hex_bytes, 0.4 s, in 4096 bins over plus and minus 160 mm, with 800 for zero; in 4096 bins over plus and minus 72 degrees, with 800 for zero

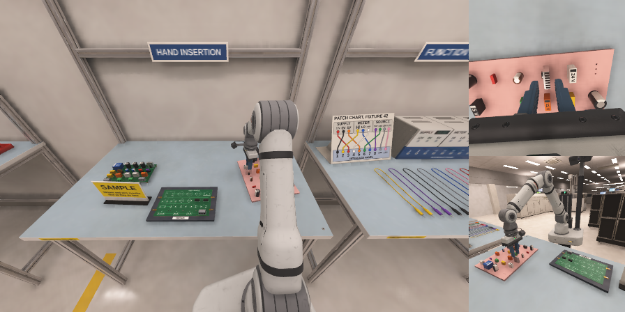R 82 582 663, 0 100 0, -21 0 98, 25. Base. Head -17 38. Camera 658, 0 61 79, 100 0 0

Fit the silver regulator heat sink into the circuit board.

7FC801836800800800C67800800800800800
